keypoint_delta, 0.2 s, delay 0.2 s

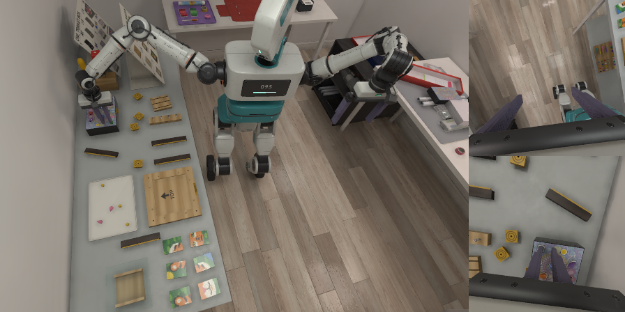R -521 1041 795, 0 100 0, -96 0 -28, 22. L 514 697 609, 0 100 0, -99 0 -11, 128. Base. Camera 1121, 9 85 52, 99 -10 0

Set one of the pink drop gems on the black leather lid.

R513484426499500499499500499 L500500500 B500500500
